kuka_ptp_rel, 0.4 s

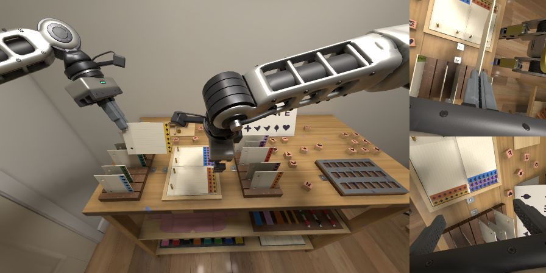R joints 112 24 -101 124 -101 82 12, 394 -44 157, 45 -1 -89, 89 -1 45, 110. L joints 102 51 -89 85 125 -98 -48, 441 211 213, -26 -40 -88, -96 1 28, 1. Torso joints 408. Base. Head -2 40. Camera 125 -3 430, 76 -3 -65, -3 -100 0

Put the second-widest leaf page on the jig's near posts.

R: PTP_REL {A1 1.04, A2 -13.37, A3 -2.66, A4 3.20, A5 -13.71, A6 6.58, A7 18.17}
L: PTP_REL {A1 -6.89, A2 -19.81, A3 -0.68, A4 -20.01, A5 6.51, A6 -6.21, A7 4.54}
L: GRIP(0.0)
